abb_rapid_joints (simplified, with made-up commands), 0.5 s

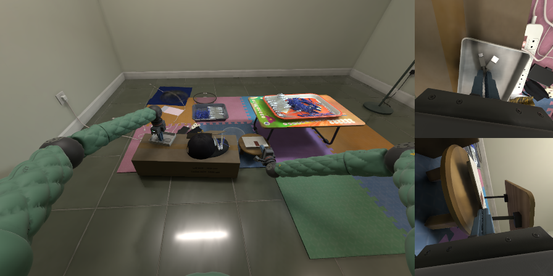R joints 70 49 -120 86 -44 -56 53, 895 -405 147, 99 0 -12, 12 -1 99, 1. L joints 69 28 -82 55 76 -77 -80, 983 272 177, 0 0 -100, 95 -30 0, 7. Torso joints 137. Camera 144 -5 904, 75 -3 -66, -5 -100 0
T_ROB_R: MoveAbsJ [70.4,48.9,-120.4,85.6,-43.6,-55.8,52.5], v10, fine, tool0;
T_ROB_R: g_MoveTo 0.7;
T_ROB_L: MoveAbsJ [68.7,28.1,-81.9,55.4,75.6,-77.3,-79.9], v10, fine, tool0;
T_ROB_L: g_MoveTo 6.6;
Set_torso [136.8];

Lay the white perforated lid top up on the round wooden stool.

T_ROB_R: MoveAbsJ [76.9,50.2,-123.3,89.3,-26.8,-44.7,41.9], v60, fine, tool0;
T_ROB_R: g_MoveTo 27.9;
T_ROB_L: MoveAbsJ [68.7,28.0,-81.9,55.3,75.6,-77.5,-79.9], v10, fine, tool0;
T_ROB_L: g_MoveTo 31.6;
